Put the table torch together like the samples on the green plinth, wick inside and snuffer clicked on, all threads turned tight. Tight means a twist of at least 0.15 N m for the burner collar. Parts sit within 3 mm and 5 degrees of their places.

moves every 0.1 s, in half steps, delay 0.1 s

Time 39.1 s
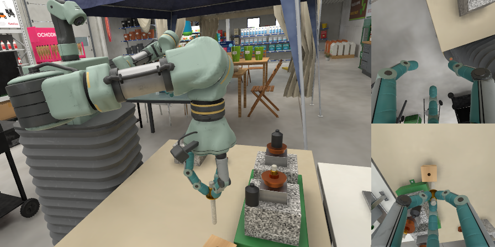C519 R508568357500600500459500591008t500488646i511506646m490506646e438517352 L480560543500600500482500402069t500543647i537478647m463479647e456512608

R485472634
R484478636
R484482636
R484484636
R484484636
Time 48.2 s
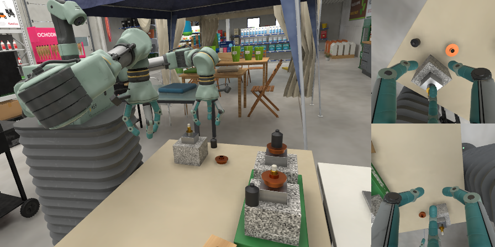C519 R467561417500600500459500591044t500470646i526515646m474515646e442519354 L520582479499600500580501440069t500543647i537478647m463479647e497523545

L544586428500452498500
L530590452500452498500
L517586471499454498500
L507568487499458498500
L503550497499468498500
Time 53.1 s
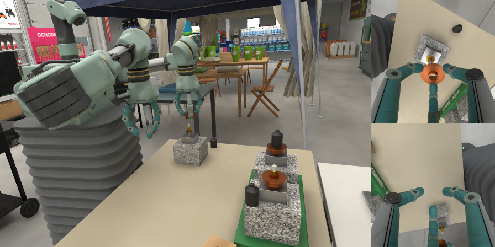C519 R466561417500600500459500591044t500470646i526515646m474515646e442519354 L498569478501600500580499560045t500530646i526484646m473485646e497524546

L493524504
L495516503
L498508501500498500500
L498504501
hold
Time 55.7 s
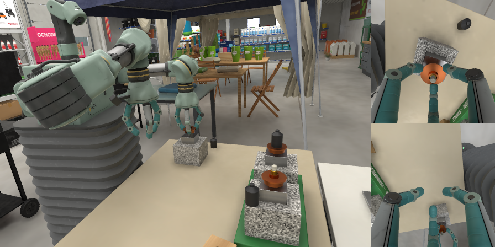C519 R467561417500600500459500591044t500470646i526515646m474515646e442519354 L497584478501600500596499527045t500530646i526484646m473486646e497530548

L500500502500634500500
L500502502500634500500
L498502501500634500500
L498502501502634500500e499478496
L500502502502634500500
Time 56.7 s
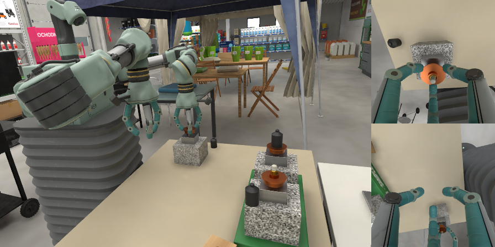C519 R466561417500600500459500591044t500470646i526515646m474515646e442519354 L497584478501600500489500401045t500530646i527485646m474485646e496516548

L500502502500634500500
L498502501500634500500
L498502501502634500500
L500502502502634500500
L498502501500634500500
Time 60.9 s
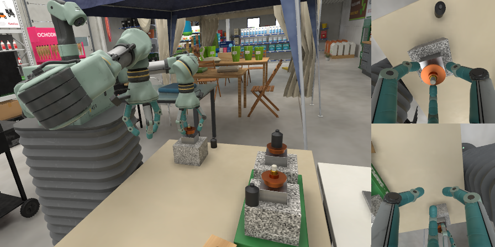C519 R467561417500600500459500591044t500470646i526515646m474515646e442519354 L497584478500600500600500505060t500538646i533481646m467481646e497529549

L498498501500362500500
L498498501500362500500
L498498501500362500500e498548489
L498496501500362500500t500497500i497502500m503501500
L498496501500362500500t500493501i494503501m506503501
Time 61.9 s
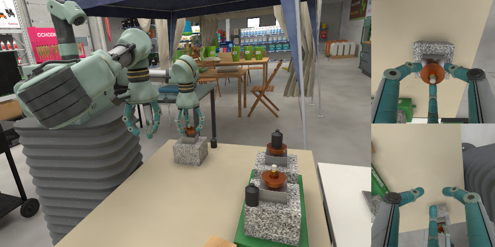C519 R467561417500600500459500591044t500470646i526515646m474515646e442519354 L497584478500600500478499598049t500531647i529484647m471483647e496543546

Lt500497499i496502499m505503499
Lt500493497i491506496m511507496
L500498502498524500500t500489496i486508494m515509495
L499498504498568500500
L497498503498608500500
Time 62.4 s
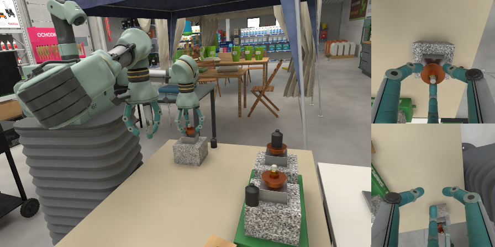C519 R467561417500600500459500591044t500470646i526515646m474515646e442519354 L497584478500600500491500600046t500530646i527485646m473484646e496542546

L497498503500630500500
L498498501500636500500m513507495
L498498501500638500500
L500498502500638500500
L498498501500638500500
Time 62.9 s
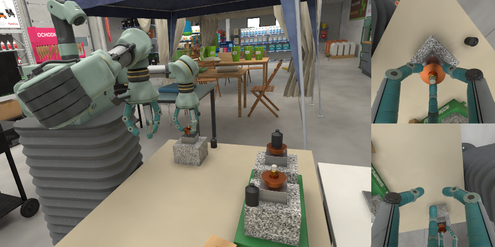C519 R467561417500600500459500591044t500470646i526515646m474515646e442519354 L497584478500600500578500562045t500530646i527484646m473484646e497533548

L498498501500638500500
L498498501498638501500i488508495e499472504
L497498503498640501500
L497498503500640500500
L497498503500638500500
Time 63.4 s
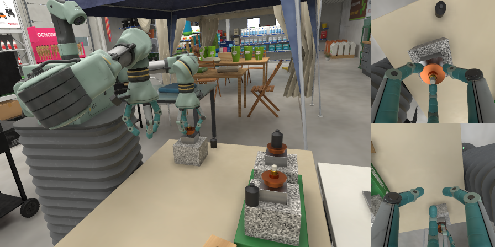C519 R467561417500600500459500591044t500470646i526515646m474515646e442518354 L497584478500600500594500465045t500530646i527485646m473484646e497525549

L497498503500638500500
L499498504500638500500
L499498504500638500500
L497498503500638500500
L497498503500638500500
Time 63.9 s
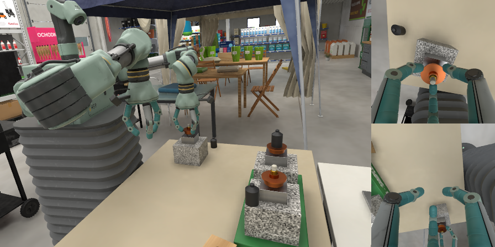C519 R467561417500600500459500591044t500470646i526515646m474515646e442518354 L497585478500600500520500402045t500530646i527485646m473485646e496518548

L497498503500640500500
L499498504500640502500
L499498504500640502500
L499498504500638500500
L497498503500638500500e497484495
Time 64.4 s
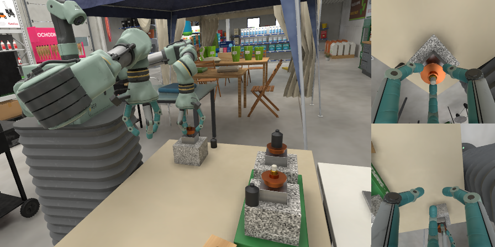C519 R467561417500600500459500591044t500470646i526515646m474515646e442518354 L497585478500600500426500433045t500530646i527485646m473484646e495512547

L497498503500638500500
L498498501500640500500
L500498502500640500500
L500498502500640500500t500494498i493504498m506503498
L499498504500638500500t500501500i499500500m501500500
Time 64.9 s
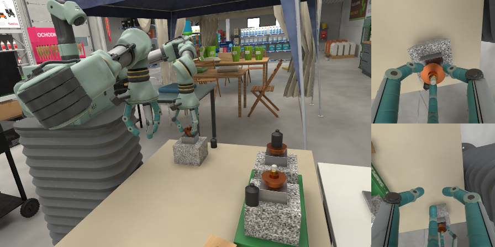C519 R467561417500600500459500591044t500470646i526515646m474515646e442519354 L497585479500600500404500528046t500530646i528485646m473484646e494508546

L500498502500614500500t500502500i501499500m499499500
L498498501500570500500t500503500i502499500m498499500
L498498501t500503500i503499500m497498500
Lt500505500i504498500m495498500
Li504497500m496498500
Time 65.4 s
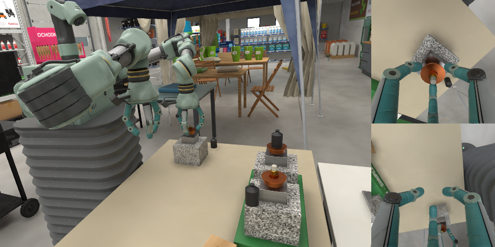C519 R467561417500600500459500591044t500470646i526515646m474515646e442519354 L497585479500600500430500572055t500535646i531483646m470482646e494505546

Li502498500
L498498501500494500500
L498498501500456500500
L498498501500412500500
L498498501500378500500
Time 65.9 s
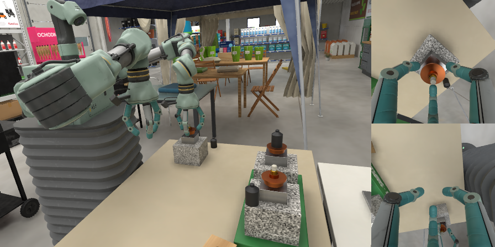C519 R467561417500600500459500591044t500470646i526515646m474515646e442519354 L497585479500600501417500555060t500538647i533481646m467481646e494506546

L500498502498364500500
L500498502500362500500
L497498503500360500500
L498496501500362498500
L498498501500362498500
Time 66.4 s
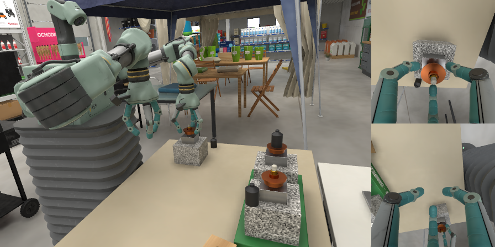C519 R467561417500600500459500591044t500470646i526515646m474515646e442519354 L497585479500600500409500459060t500538647i533481646m467481646e495511547

L498498501500362500500
L498498501500360500500e505532503
L498498501500360500500
L498498501500362498500
L497498503500362498500
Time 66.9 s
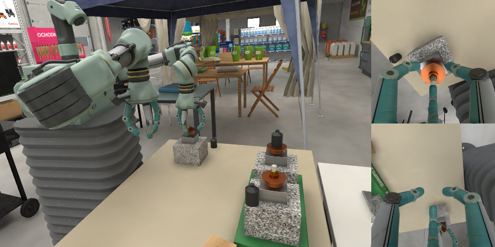C519 R467561417500600500459500591044t500470646i526515646m474515646e442519354 L497585478500600500488500401060t500538647i533481646m467481646e496516548

L497496503500362500500
L498498501500362500500
L498498501500362500500
L498498501500360500500e504542501
L498498501500360500500
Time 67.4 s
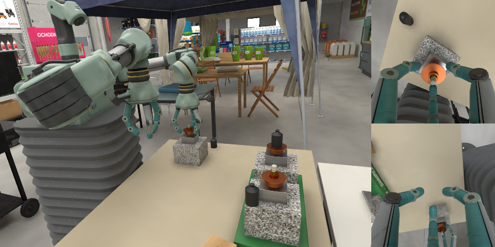C519 R467561417500600500459500591044t500470646i526515646m474515646e442519354 L497585479500600500578500438060t500538647i533481646m467481646e496523549

L498498501500362500500
L498500501502362500500
L498498501502362500500
L498498501502362500500
L500498502500362498500
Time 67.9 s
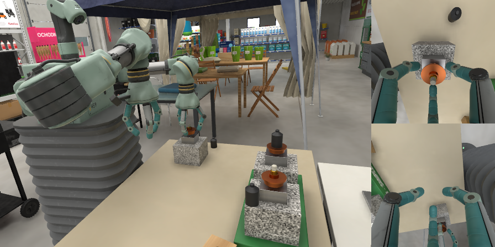C519 R467561417500600500459500591044t500470646i526515646m474515646e442518354 L497585479499600500594500535060t500538647i533481646m467481646e497531549

L498498501500362498500t500496500i497501500m503502500
L498496501500362498500t500495500i491505500m508505500
L498498501500368500500t500495500i495503500m504502500
L498498501500406500500t500495500i496502500m504502500
L498498501500450500500t500495500i501499500m499500500
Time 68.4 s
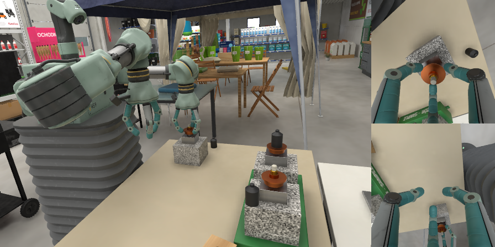C519 R467561417500600500459500591044t500470646i526515646m474515646e442518354 L497585479500600500525500597049t500533647i528484646m472483646e496539547

Lt500498499i496502499m503503499
Lt500494498i490505497m509506497
Lt500491497i485508495m515509495
Lt500490497
L500498502500524500500
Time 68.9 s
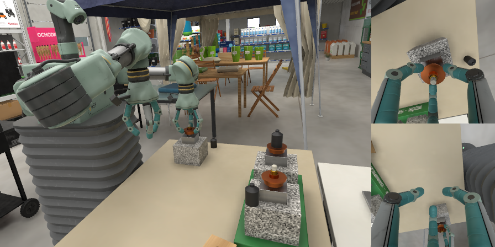C519 R467561417500600500459500591044t500470646i526515646m474515646e442518354 L497585478500600500518500598046t500531646i526485646m473484646e496539547

L500498502500568500500
L500498502500608500500
L498498501500630500500m514507495
L498498501500636500500
L498498501500638500500
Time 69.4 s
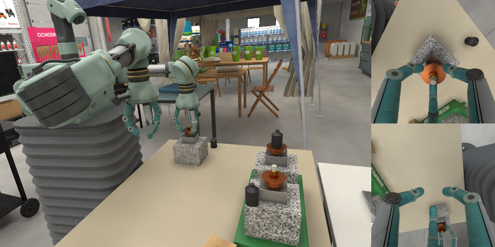C519 R467561417500600500459500591044t500470646i526515646m474515646e442518354 L497585478500600500578500562046t500531646i526485646m473484646e497532548

L497498503500638500500
L497498503498638501500
L498498501498638501500
L498498501500640502500
L498498501500640500500
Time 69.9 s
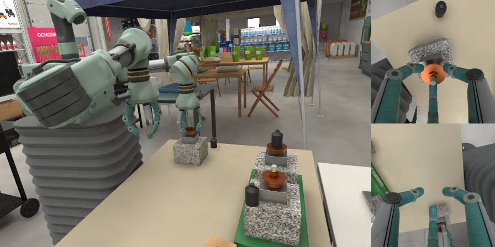C519 R467561417500600500459500591044t500470646i526515646m474515646e442518354 L497585479500600500594500466045t500531646i526485646m473484646e497524549

L498498501500640500500
L500498502498638500500i488508495m514506495
L498498501498638500500
L497498503500638500500e498480500
L497498503500638500500
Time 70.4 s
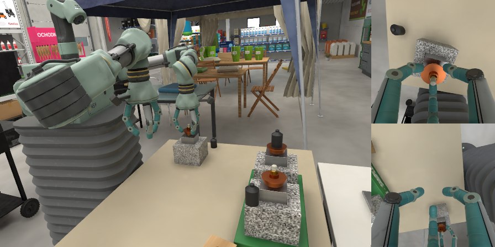C519 R467561417500600500459500591044t500470646i526515646m474515646e442518354 L497585478500600500519500402045t500531646i526486646m473484646e496517548

L497498503500638500500
L499498504500638500500
L499498504500640500500
L499498504500640500500
L497498503500640502500
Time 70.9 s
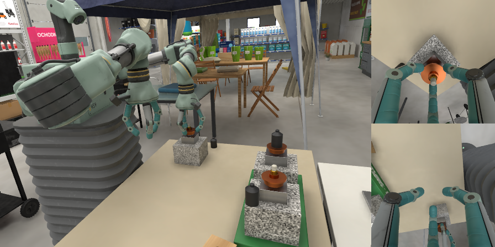C519 R467561417500600500459500591044t500470646i526515646m474515646e442518354 L497585478500600500426500433045t500531646i527486646m473484646e495512547

L497498503500638500500
L497498503500638500500
L498498501500638500500
L498498501500638500500t500495498i493503498m506503498
L499498504500638500500t500501500i499500500m500501500
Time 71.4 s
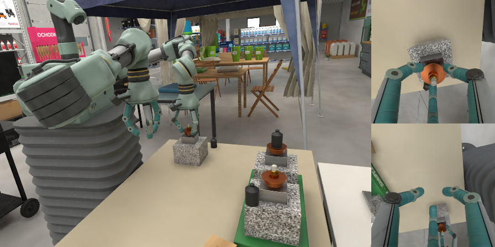C519 R467561417500600500459500591044t500470646i526515646m474515646e442518354 L497585478500600500404500528046t500531646i527486646m474484646e494507546

L499498504500614500500t500502500i501499500m499499500
L499498504500572500500t500503500i502499500m498499500
Lt500504500i503499500m497498500
Lt500504500i504498500m496498500
L498498501t500503500i504498500m496498500
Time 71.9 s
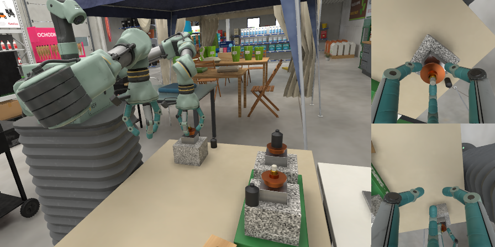C519 R467561417500600500459500591044t500470646i526515646m474515646e442518354 L497585479500600500431500572055t500536646i531483646m470482646e494505546

Lt500502500
L498498501500492500500i501499500
L498498501500456500500
L498498501500412500500
L498498501500380500500
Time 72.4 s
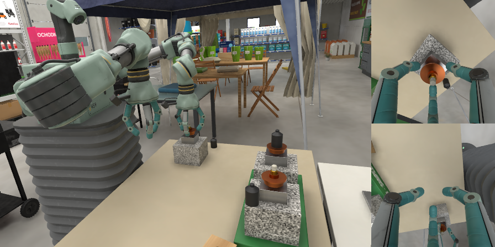C519 R467561417500600500459500591044t500470646i526515646m474515646e442518354 L497586479500600500417500555060t500538646i533481647m467481646e494506546

L498498501500368500500
L499498504500364500500
L500498502500364500500
L499496504500364500500
L498498501500364498500
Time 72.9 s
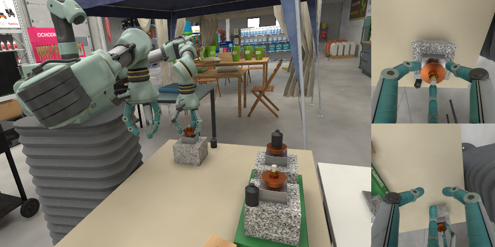C519 R467561417500600500459500591044t500470646i526515646m474515646e442518354 L497585479500600500408500461060t500538646i533481647m467481646e495510547

L498498501500364498500
L498498501500364498500
L498498501500364500500e505534503
L498498501500364500500
L498498501500364500500
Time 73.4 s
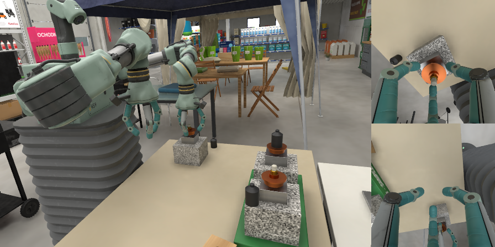C519 R467561417500600500459500591044t500470646i526515646m474515646e442518354 L497585479500600500484500401060t500538646i533481647m467481646e496515548

L497498503500364500500
L497498503500364498500
L497498503500364498500
L498498501500364500500
L498496501500364500500
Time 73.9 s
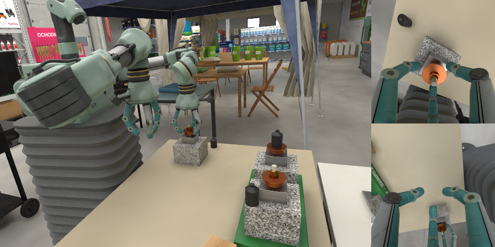C519 R467561417500600500459500591044t500470646i526515646m474515646e442518354 L497585479500600500575500433060t500538646i533481647m467481646e496522549

L498498501500364500500
L498498501500364500500
L498498501500364500500e503542497
L498498501500364500500
L498498501500364500500
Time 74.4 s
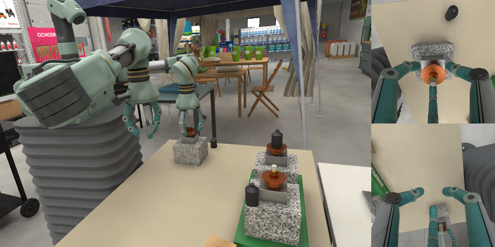C519 R467561417500600500459500591044t500470646i526515646m474515646e442518354 L497585479500600500596500528060t500538646i533481647m467481646e497530549

L498498501500364500500t500496500i496502500m503502500
L498498501502364500500t500490500m508505500
L498498501502372500500t500495500i496502500m503502500
L498498501500408500500t500495500i496502500
Lt500499500i499500500
